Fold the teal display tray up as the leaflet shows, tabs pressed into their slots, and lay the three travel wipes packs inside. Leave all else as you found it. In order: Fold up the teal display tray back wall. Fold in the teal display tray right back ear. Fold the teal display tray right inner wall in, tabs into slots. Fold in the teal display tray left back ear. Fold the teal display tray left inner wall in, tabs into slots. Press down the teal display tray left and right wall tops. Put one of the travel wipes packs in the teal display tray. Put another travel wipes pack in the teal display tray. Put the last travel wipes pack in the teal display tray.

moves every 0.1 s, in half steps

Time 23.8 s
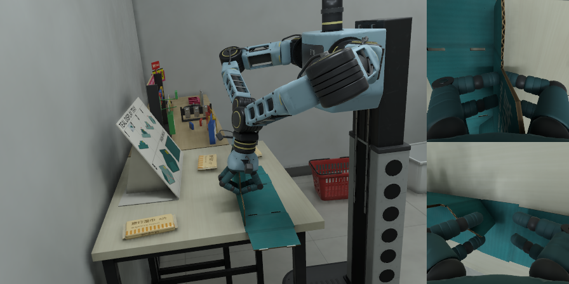C518 R511620526484592464485534593036t519474610i519526611m481527611r481474611e516538615 L507617476482598499402482492000t519509607i519496605m481495605r481508607e556531419

R546500454t500499501
R534500444
R516500440e489506438 Lt500494496m500511490r500490493
R502500442 Le494492504
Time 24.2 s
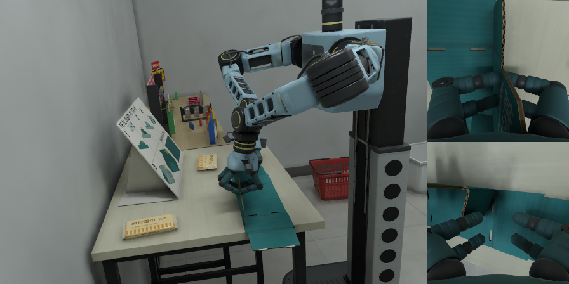C518 R517621517484592464484534593037t519474611i519526611m481527611r481473611e515540607 L507617476482598499402482492000t519509607i519496605m481495605r481508607e556531419

R488500448
R480498456
R476498468
R476498478
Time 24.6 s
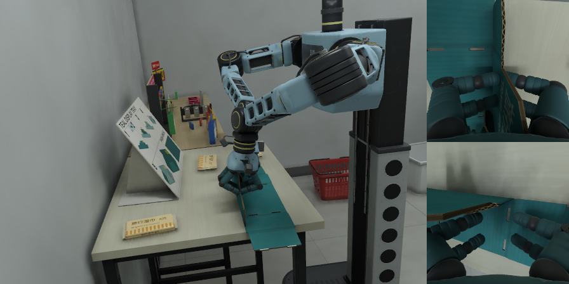C518 R514621509484592464484533593037t519473611i519526611m481527611r481473611e514540599 L507617475482598499402482491000t519509607i519496605m481495605r481508607e556530419

R482498486
hold
R508492502t500499500
R528480512
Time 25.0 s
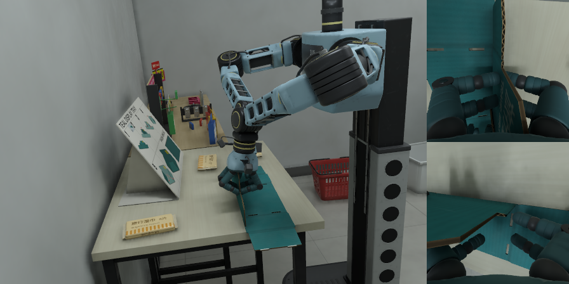C518 R513620508484592464484533593037t519473611i519526611m481527611r481473611e514540598 L507617475482598499402482491000t519509607i519496605m481495605r481508607e556530419

R546462536
R553444570
R549446606500500492500 Lt500494497i500510490
R539464634502500476500
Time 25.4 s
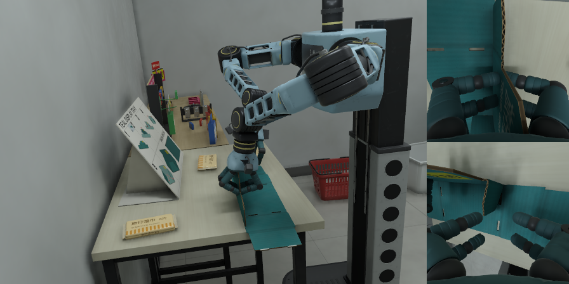C518 R519613517484592464484534593037t519473611i519526611m481527611r481473611e514536607 L507617475482598499402482491000t519509607i519496605m481495605r481508607e556530419

R529484640500500466500t500500499e545474644 Le500502500
R519496630498500464500t500501500
R511504608496500474500
R503514588494498484500
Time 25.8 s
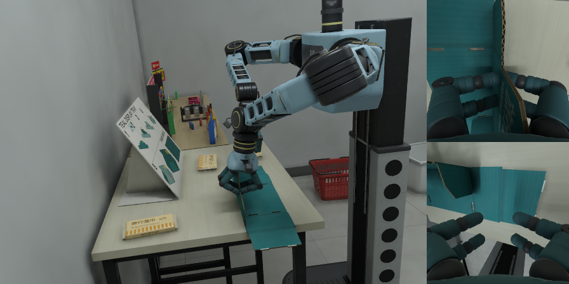C518 R524611540501593462491538592036t519474611i519526611m481527611r481473611e523533630 L507617476482598499402482491000t519509608i519496605m481495605r481508607e556530419

R501528570494498492500
R500544554492500496500t500499500
R500544538494500498500
R500530520
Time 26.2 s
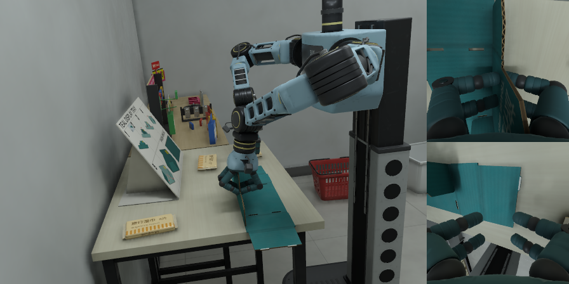C518 R523617548504591458492542590037t519473611i519526611m481527611r481473611e530536641 L507617476482598499402482491000t519509608i519496605m481495605r481508607e556530419

hold
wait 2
R502500502
R502504500502500500500 Lt500493495i500512487m500513486r500487490
R508526500510504502500 L502496498506500502500t500490493i500514483m500515483r500485486
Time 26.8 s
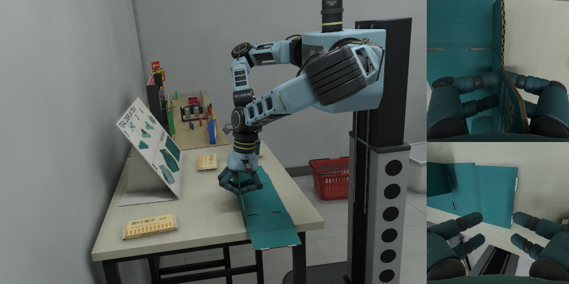C518 R523619549504591458492542590037t519473611i519526611m481527611r481473611e531537641 L507617476482598499402482491000t519509608i519496605m481495605r481508607e556530419

R512550498518506502500e470516464 L502494496512500502500r500484486
R512554494516506502500e470520462 L502492494516498502500m500515482
R508540490e476516464 L502494494514498502500
R506520480
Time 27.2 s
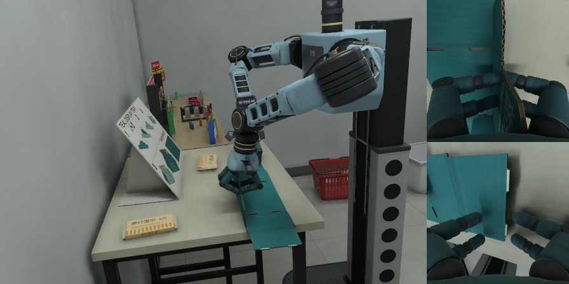C518 R524627549502594466494535594037t519473611i519526611m481527611r481473611e526540636 L507616475482598506402483490000t519509607i519496604m481495605r481508607e560531417

R506506472 L502498500504500502500
R504490470488500500500 L502500502500500502500
R502472474476500500500 L500500502498500502500
R502446478460500498500 L500502504492500500500
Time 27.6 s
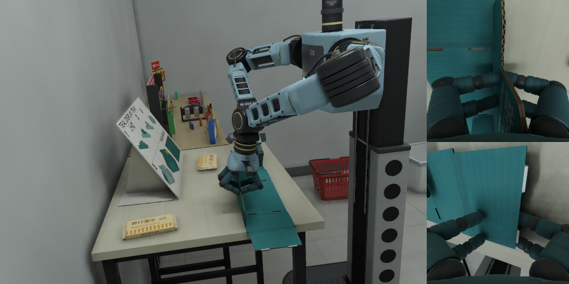C518 R525626544503592461494539592037t519473611i519526611m481527611r481473611e525541634 L507616475482598506402482489000t519509607i519496604m481495604r481508607e560531417

R504424480450500496500 L502504506488500500500
R504410474444500496500 L502506506488500500500
R504408466444500498500 L502504506490500500500
R504412452446500498500e526494528
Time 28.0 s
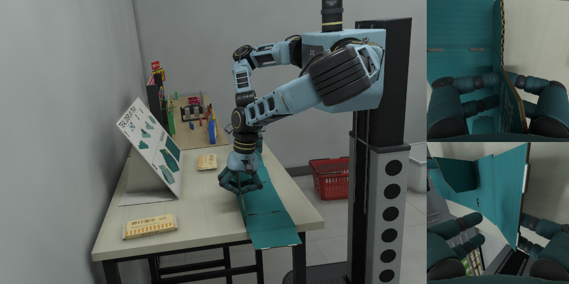C518 R525612539504577436495564577037t519473611i519527611m481527611r481473611e533539644 L507617476482598500402482491000t519509607i519496604m481495604r481508607e557530418

R504418442448500498500e510498510
R505426430452500496500 L500500500498500502500
R507436422454500496500
R509448414458500496500
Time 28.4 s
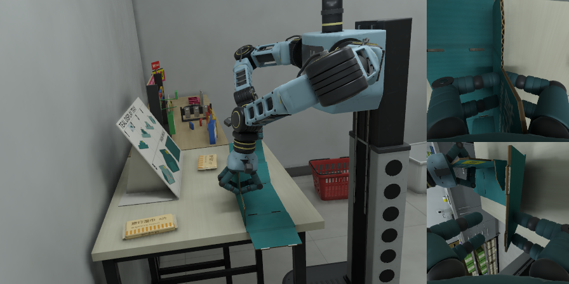C518 R526599528506556418496583556037t519473611i519527611m481527611r481473611e533540644 L507617476482598499402482491000t519509607i519496604m481495604r481508607e556531419

R511460410460500498500 L502500500
R511478416462500498500e474556456
R511494426462500498500e502600466
R508512444464502498500e546646484
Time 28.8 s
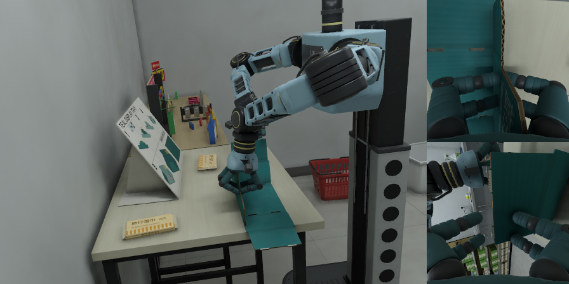C518 R527594514507537407498593537037t519473611i519527611m481527611r481473611e529548637 L507617476482598499402482491000t519509607i519496604m481495604r481508607e556530419

R506524468468502498500
R502536502
R502542528492502500500t500499501i500501502r500499501
R502544532508502502500i500502502m500501501 Lt500491495i500514483
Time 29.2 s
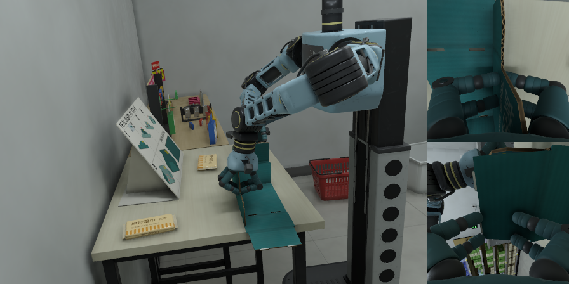C518 R527597510507524403499597524037t519473611i519526611m481526611r481473611e541570637 L507617476482598499402482491000t519509607i519496604m481495604r481508607e556530419

R502544522520500502500t500497503i500504504m500504504r500497503
R502540504530500502500i500503502m500504503r500496503e436434483
R502534494538498502500t500496503i500504503m500505504r500494504e424428469
R504524488542500502500t500497503r500496503
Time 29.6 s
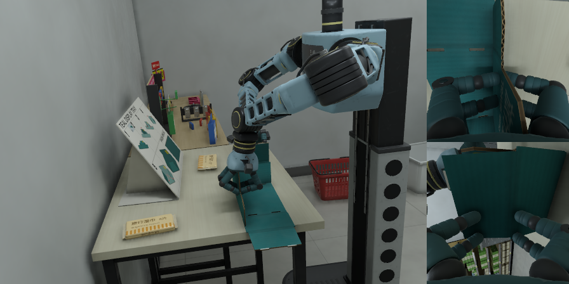C518 R527605513506535407498594535043t519470614i519530614m481530614r481470614e535563636 L507617476482598499402482491000t519509608i519496604m481495604r481508607e556530419

R502516488544500504500
R500514488546502504500t500499501
R498512488546502504500r500501500
R498514488548502504500
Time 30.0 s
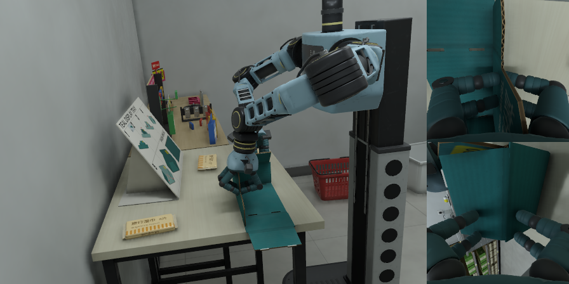C518 R528609511506560420496580559049t519467616i519532616m481532616r481467616e529561630 L507617476482598499402482491000t519509608i519496604m481495604r481508607e556530419

R500514490548502504500
R502516492550500504500
R502518492550500504500r500501499e457474422
R502522494550500502500t500501499
